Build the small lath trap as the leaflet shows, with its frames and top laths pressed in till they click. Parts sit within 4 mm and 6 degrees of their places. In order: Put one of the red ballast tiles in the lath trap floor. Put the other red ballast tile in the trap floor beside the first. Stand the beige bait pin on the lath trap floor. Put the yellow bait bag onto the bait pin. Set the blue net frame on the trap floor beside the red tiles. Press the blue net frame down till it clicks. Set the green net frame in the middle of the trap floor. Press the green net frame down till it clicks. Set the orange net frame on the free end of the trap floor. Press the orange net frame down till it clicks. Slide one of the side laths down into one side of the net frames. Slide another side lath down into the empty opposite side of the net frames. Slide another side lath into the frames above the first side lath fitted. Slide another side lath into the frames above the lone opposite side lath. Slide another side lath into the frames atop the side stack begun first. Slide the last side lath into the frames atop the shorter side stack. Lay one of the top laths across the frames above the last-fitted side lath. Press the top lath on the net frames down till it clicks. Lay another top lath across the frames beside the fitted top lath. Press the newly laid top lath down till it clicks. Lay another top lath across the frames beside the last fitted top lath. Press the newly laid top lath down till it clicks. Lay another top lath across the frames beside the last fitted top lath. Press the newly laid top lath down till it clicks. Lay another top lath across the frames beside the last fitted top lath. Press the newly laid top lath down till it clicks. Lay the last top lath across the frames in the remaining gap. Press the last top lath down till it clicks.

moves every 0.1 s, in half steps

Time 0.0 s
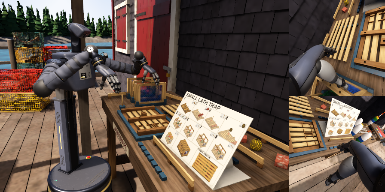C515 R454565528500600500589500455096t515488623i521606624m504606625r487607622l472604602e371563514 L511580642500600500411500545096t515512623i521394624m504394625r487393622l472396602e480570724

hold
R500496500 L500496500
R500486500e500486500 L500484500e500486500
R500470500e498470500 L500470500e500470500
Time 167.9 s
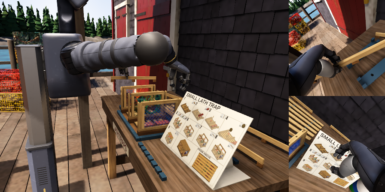C515 R539553490499600501593500536029t515525624i523569625m507569625r490540566l478539560e505504399 L466578687520597511508509401004t515463625i524444625m507445626r490457555l478459551e382516633

R493498523 L540460413498530499500
R495498524 L540460413499528497500
R495498522 L538460416499528497500
R494498521502500501500 L537462420498528499500
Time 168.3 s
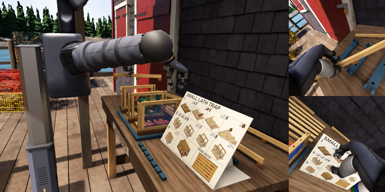C515 R538552495499600501593500536029t515525624i523569625m507569625r490540566l478539560e508503404 L475569668523597506486509401004t515463625i524444625m507445626r490457555l478459551e379516632

R495498517 L531466428498524499500
R497500514 L527472440498520499500
R497500512 L521478453498516499500
R497500507 L518482462498512499500
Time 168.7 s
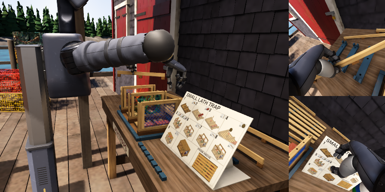C515 R537552498499600502593500536029t515525624i523569625m507569625r490540566l478539560e510502407 L481563654524597502471509405004t515463625i524444625m507445626r490457555l478459551e380515632

R498500504 L512488475499510497500
R499500502 L508492486
L503496493498502499500
hold
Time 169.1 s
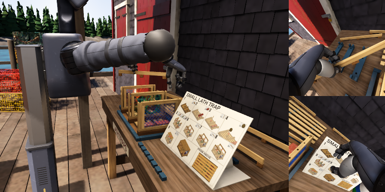C515 R537552499499600502593500536029t515525624i523569625m507569625r490540566l478539560e510502407 L483561650525597500467508406004t515463625i524444625m507445626r490457555l478459551e381515632

hold
B499500500
B491500500
B477500500
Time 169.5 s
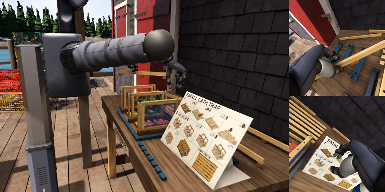C515 R537553498499600502593501536029t515525624i523569625m507569625r490540566l478539560e508502406 L483562650525597499466508406004t515463625i524444625m507445626r490457555l478459551e380515632

B462500505
B452499510
B447499510
B447498508
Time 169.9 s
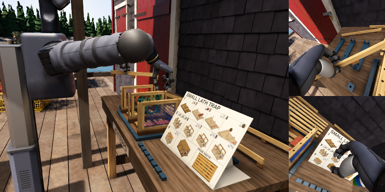C515 R517552490499600502594500535029t515525624i523569625m507569625r490540566l478539560e490502398 L464561642525597499465508407004t515463625i524444625m507445626r490457555l478459551e363515625

B453498507
B465498504
B480498502
hold
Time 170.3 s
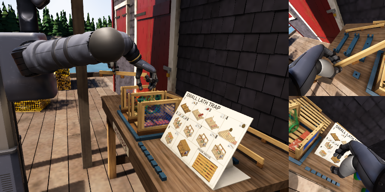C515 R502552485499600502593500536029t515525624i523569625m507569625r490540566l478539560e476502394 L447561636525597500467508406004t515463625i524444625m507445626r490457555l478459551e346515619

hold
hold
hold
hold
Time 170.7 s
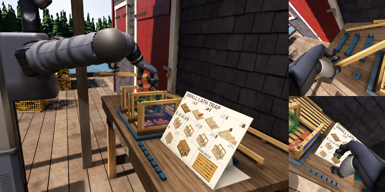C515 R503553486499600502593501537029t515525624i523569625m507569625r490540566l478539560e476502394 L449562638525597499467508406004t515463625i524444625m507445626r490457555l478459551e346515619

hold
hold
hold
hold
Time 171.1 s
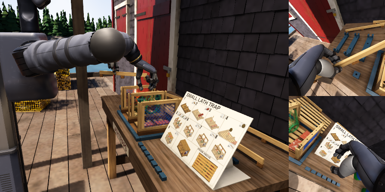C515 R503552485499600502593500536029t515525624i523569625m507569625r490540566l478539560e476502394 L448561637525597500466508406004t515463625i524444625m507445626r490457555l478459551e346515619

hold
R495498513 L506498479502510501500 B500500500
R490496530 L517496457501520503500
R488496551502500501500 L529496440501526503500
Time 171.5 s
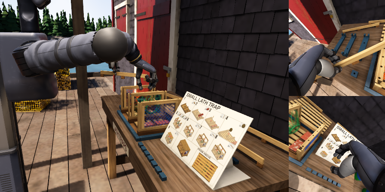C515 R502552489499600502593500536029t515525624i523569625m507569625r490540566l478539560e478502397 L450561632524597498459508409004t515463625i524444625m507445626r490457555l478459551e347515619

R486496566 L535498430501532503500
R484496571502502501500 L538498423502534501500
R481496574e521484575 L538496418500534500500
R479494573e516482578 L536494417498534499500
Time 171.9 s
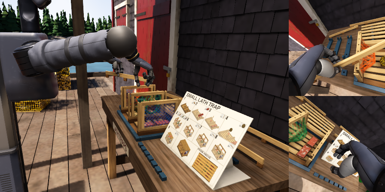C515 R498551504498600504593501535029t515525624i523569625m507569625r490540566l478539560e483499412 L458561615521597494438509422004t515463625i524444625m507445626r490457555l478459551e353514620

R479492573502500501500e512488576 L538494416499536497500
R480494576e510492577 L538496416501536498500e542488502
R479498578502502501500e507494578 L540498417500534500500
R481500574503502499500e502496574 L539500421498532499500
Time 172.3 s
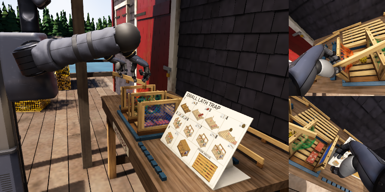C515 R494550521498600504594501535029t515525624i523569625m507569625r490540566l478539560e485497430 L466560597520597488420509441004t515463625i524444625m507445626r490457555l478459551e362512620

R483500569503500499500e499498566 L535502426498530499500
R485502559502500501500 L529502434498526499500
R485504548 L524504445501522498500t503479492i497511496
R489510539502500501500 L520508456501518498500
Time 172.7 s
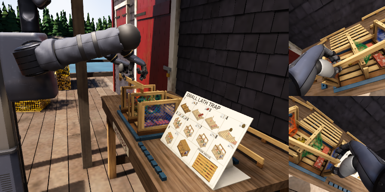C515 R490551535497600505594501535029t515525624i523569625m507569625r490540566l478539560e485497443 L473561582517597484410509458004t515463625i524444625m507445626r490457555l478459551e372511620

R492512529 L515510467498514499500
R495512517 L508510480498508499500
R497510507 L504508491
hold
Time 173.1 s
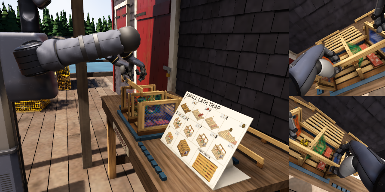C515 R489553539497600506594501535029t515525624i523569625m507569625r490540566l478539560e484499448 L475563577516597483407509465004t515463625i523444626m507445626r490457555l478459551e376512620

L498502499
hold
hold
R500522500t500501500i500498500m500498500 L499520502498504499500
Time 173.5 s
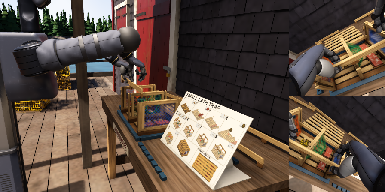C515 R489553539497600506594500535029t515525624i523569625m507569625r490540566l478539560e484499448 L475563577517597483407510464004t515463625i523444626m507445626r490457555l478459551e375512620

R500542500t501505499i500499500l500500499 L499538502496508500500
R498552499t500501500e504520502 L499530502
R498552499t501506499i500499500m500498499r500500499 L502510501498502499500
R498548499t500499500m499500500r500499500l501500500 L501502498
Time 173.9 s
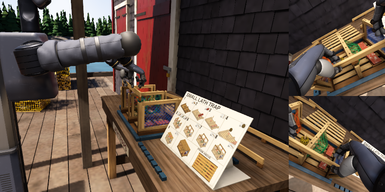C515 R489564539497600506594501535024t515528624i523567625m507567625r490540566l478539559e485504449 L475569577516597480406509468004t515463625i523444626m507445626r490457555l478459551e375514620

R498538499m500500501r500500501
R500520500t500497501m500501501r500500501
R500506500i500501500 L500498500
hold
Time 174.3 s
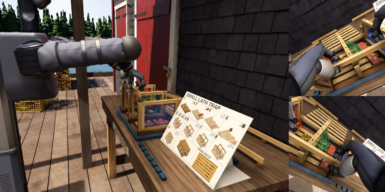C515 R489569539497600506594500535026t515526624i523567625m506568626r490540566l479539559e486507449 L475569577516597480406509468004t515463625i523444626m507445626r490457555l478459551e375514620

Rt500504500i500497500m500495499
R501500498t500506500m500494500 Lt501479492m499510495
Ri500496500
Rt500505500i500496500m500495500
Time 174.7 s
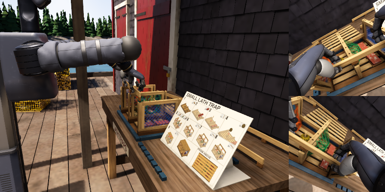C515 R489569539497600506594500535017t515531625i523564625m506562626r490540566l479539559e486507449 L475569577516597480406509468004t515463625i523444626m507445626r490457555l478459551e375514620

Rt500505500i500496501m500494500
Rt500505500i500496500m500494500
Rt500505500i500495500m500494500
Rt500501500i500494500m500499500
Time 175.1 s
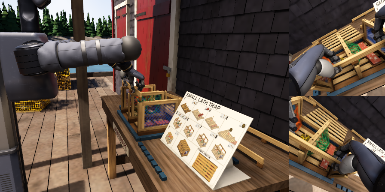C515 R489569539497600506594501535008t515535625i523559625m506557626r490540566l479539559e486507449 L475569577516597480406509468004t515463625i523444626m507445626r490457555l478459551e375514620

Rt500500499i500495500
Ri500494500m500500499
Rt501511497i500497498m500494497r500500499
Rt501519494i499494497m499491496r500500497l500500498
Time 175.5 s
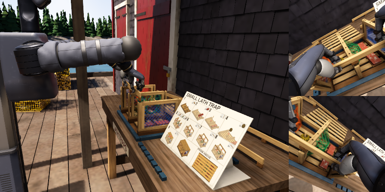C515 R489569539497600506594501535006t515534625i524555626m506555625r490540566l479539559e486507449 L475569577516597480406509468004t515463625i523444626m507445626r490457555l478459551e375514620

Rt502525491i498492495m499489495l501500497
Rt502522492i498490496r500500497
Rr500500497l501501497
Rr500500497
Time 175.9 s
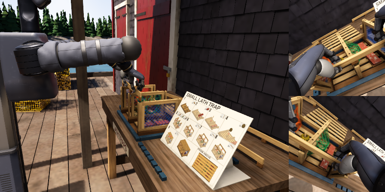C515 R489569539497600506594501535004t515537624i524555625m506555625r490540563l479539556e486507449 L475569577516597480406509468004t515463625i523444626m507445626r490457555l478459551e375514620

Rr500500497l500500498
Rr500500497l500500498
R498500499501502498500
Rr500501497l500501498 L498502499
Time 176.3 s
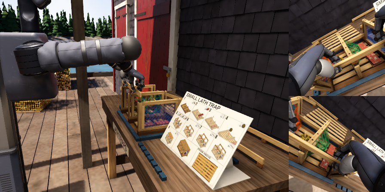C515 R489569539498600506594500534004t515537625i525555625m506555625r490540559l479540553e486507449 L475569577516597480406509468004t515463625i523444626m507445626r490457555l478459551e375514620

L498502499499502497500
R498502499 L498502499
R498506499501500498500 L498506499
R500508500i497490496r499501499l500501499 L500508500
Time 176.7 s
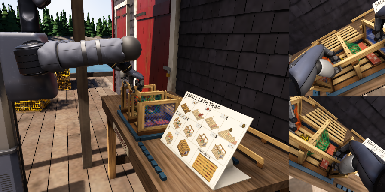C515 R489570539499600506594499534004t515537625i525555625m506555625r490541557l479540552e486508450 L475570577517596480406510469004t515463625i523444626m507445626r490457555l478459551e374515620

R500508500 L500510500
R500508500 L500510500
R500510500t503521492r500502499 L500508500
R500510500 L500508500
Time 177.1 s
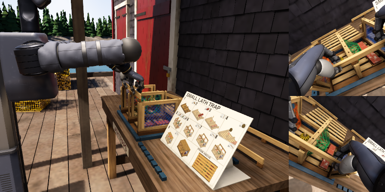C515 R489572539499600506594499534004t515537624i524555625m506555625r490542556l478541551e486509450 L475572577517596480406510469004t515463625i523444626m507445626r490457555l478459551e374516620

R500508500 L498510499
R501508498 L499508497
hold
L500502500
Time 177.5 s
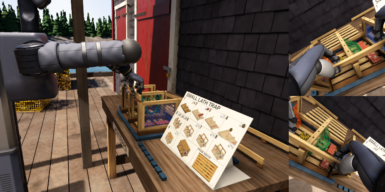C515 R489574539499600506594499534004t515537625i524555625m506555625r490543556l478541551e486510450 L475574577517596480406510468004t515463625i523444626m507445626r490457555l478459551e375517620

L500500500
hold
hold
hold
R500522500 L500520500e504502500
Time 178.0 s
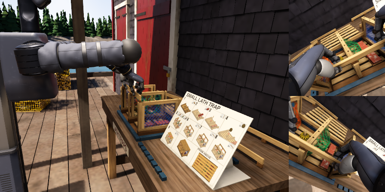C515 R489574539499600507594499534004t515537625i524555625m506555625r490543556l478541551e486510450 L475574577517596480406510469004t515463625i523444626m507445626r490457555l478459551e375517620

R500544500e500518506 L500544500e505512498
R500558500 L500558500e510520497
R500564500 L500564500e510526497
R498568499 L498566499e510526497
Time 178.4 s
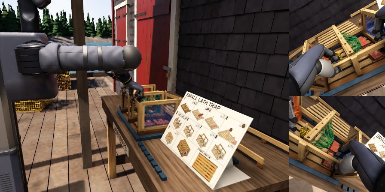C515 R489588539499600506594499534004t515537625i524555625m506555625r490543556l478541551e486516451 L475588577517596479406510469004t515463625i523444626m507445626r490457555l478459551e377520619

R500566500500500500500 L498566499
R500564500 L500564500501500498500
R498564499 L500564500
R498558499e494532509 L498558499
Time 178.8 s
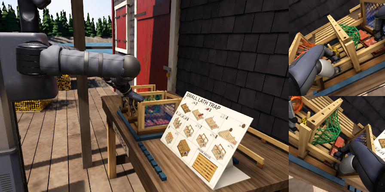C515 R489602539499600506594499534004t515537625i524555625m506555625r490543556l478541551e485525453 L475602577517596480406510469004t515463625i523444626m507445626r490457555l478459551e379527618

R500550500e495524507 L498548499
R500534500 L500532500
R500518500 L500520500
R498508499
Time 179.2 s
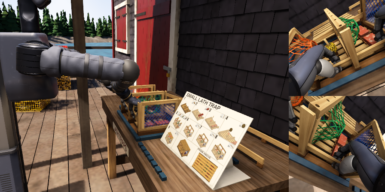C515 R489608539499600506594499534004t515537625i524555625m506555625r490543556l478541551e484529455 L475609577517596480406510469004t515463625i523444626m507445626r490457555l478459551e380532617

hold
Rm499488494
hold
Rt502516495i498492497m499491496 Lt500485495i499508497m499507497
Rt501505499i499497499m499497499 Lt500495499i500503499m500503499
Rt500499500i500501500m500501500 Lt500501500i500499500m500499500
Rt500498500i500502500m500502500 Lt500502500i499498500m500498500
Rt500497500i500503500m500503500 Lt500502500i499497500m500497500
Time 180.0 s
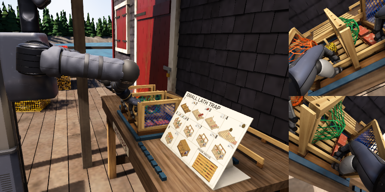C515 R489608539499600506594499534007t515535625i524557626m507557626r490543556l478541551e484530455 L475609577517596480406510469008t515466625i523443626m507443626r490457555l478459551e380532617

Rt500496500i500504500m500504500 Lt500503500i500496500m500496500
Rt500496500i500506500m500506500r500498504l500500503 Lt500505500i500494500m500493500r500502504l500501504
Ri500504500r500499504l500499503 Lt500503499m499495499l500501503
Rr500498507l501498506 Li501498499r500502507l501502505
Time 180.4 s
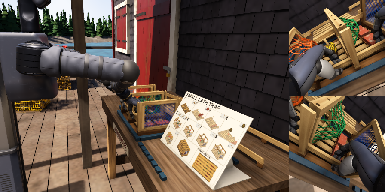C515 R489609539499600506594499534017t515530625i523563626m507563626r490542559l478541553e484530455 L475609577517596480406510469018t515470625i523437626m507437626r490459559l478459553e380532617

Rl500499503 Li501500500r500500504l500500503
R501496498r500500503l500500503 L500498500r500500502l500500503
R501476498r500500502l500500502 L501478498r500500502l500500503
R500456500r500500502 L501456498r500500502l500500502
